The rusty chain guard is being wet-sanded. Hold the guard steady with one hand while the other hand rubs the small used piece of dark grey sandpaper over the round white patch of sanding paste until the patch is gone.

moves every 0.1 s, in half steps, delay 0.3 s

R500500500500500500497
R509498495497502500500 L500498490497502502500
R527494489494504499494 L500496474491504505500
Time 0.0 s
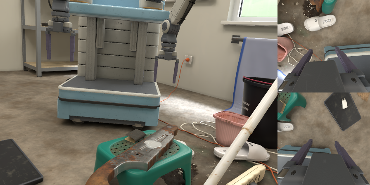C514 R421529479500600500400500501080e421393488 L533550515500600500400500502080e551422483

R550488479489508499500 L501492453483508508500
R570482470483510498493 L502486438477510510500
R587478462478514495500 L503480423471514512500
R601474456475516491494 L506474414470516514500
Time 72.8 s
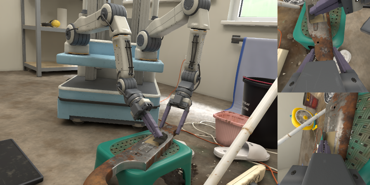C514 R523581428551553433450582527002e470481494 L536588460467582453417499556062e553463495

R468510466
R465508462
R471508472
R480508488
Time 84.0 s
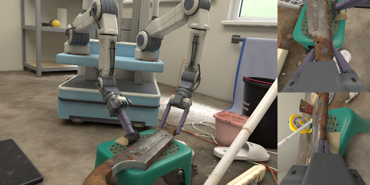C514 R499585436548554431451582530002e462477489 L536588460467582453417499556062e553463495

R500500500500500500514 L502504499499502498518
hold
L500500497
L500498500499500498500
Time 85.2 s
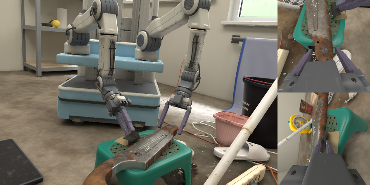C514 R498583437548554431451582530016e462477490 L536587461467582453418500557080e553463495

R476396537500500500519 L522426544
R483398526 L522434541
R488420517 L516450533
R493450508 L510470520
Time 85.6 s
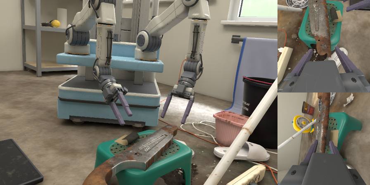C514 R492572445548554431451582530055e459466493 L539577466468582452418500557080e553454503

L505486509
hold
R500498500
hold
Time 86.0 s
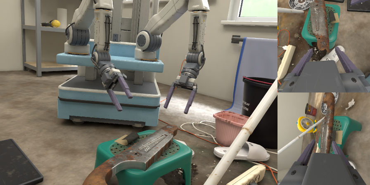C514 R491560448548554431451582530060e455453500 L542569471468582452418500557080e552445512

hold
hold
hold
hold
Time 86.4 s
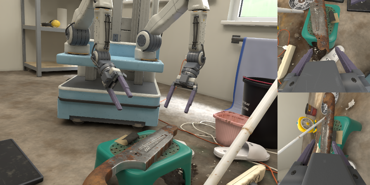C514 R491559448548554431451582530060e454452501 L542569471467582453418500557080e552445512

hold
hold
hold
hold
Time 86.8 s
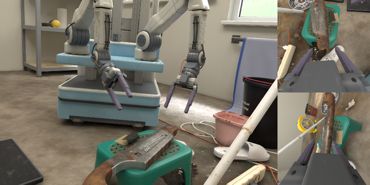C514 R491559448548554431451582530060e454452501 L542569471467582453418500557080e552445512

hold
hold
hold
hold
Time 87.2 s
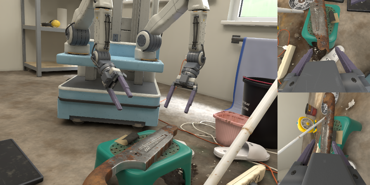C514 R491559448548554431451582530060e454452501 L542569471467582453418500557080e552445512

hold
hold
hold
hold
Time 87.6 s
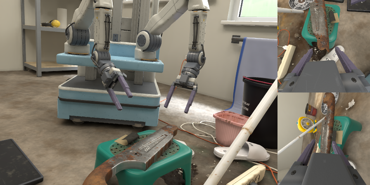C514 R491559448548554431451582530060e454452501 L542569471467582453418500557080e552445512

done
